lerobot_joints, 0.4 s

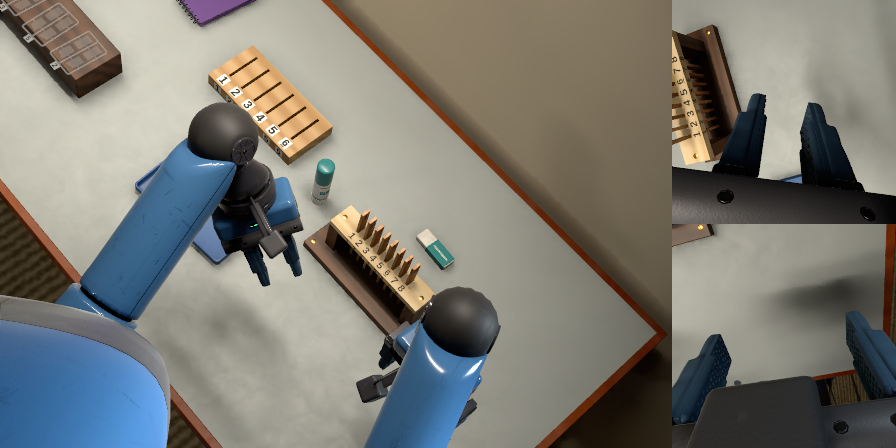R joints -27 24 86 0 -110 27, 519 6 939, 0 0 -100, 0 -100 0, 94. L joints 16 8 107 27 -113 60, 478 229 951, 10 -41 -91, -89 38 -27, 30. Torso joints 744. Camera 89 -141 2132, 36 28 -89, 77 -62 12
{"right_j1.pos": -26.9, "right_j2.pos": 23.7, "right_j3.pos": 85.8, "right_j4.pos": 0.0, "right_j5.pos": -109.5, "right_j6.pos": 26.9, "right_grip.pos": 100, "left_j1.pos": 15.6, "left_j2.pos": 7.8, "left_j3.pos": 107.0, "left_j4.pos": 27.3, "left_j5.pos": -113.2, "left_j6.pos": 59.8, "left_grip.pos": 32, "t1.pos": 744.0}

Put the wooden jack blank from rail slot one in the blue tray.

{"right_j1.pos": -26.9, "right_j2.pos": 23.7, "right_j3.pos": 85.9, "right_j4.pos": 0.0, "right_j5.pos": -109.6, "right_j6.pos": 26.9, "right_grip.pos": 100, "left_j1.pos": 16.8, "left_j2.pos": 27.1, "left_j3.pos": 76.4, "left_j4.pos": 37.7, "left_j5.pos": -112.9, "left_j6.pos": 75.4, "left_grip.pos": 32, "t1.pos": 744.1}
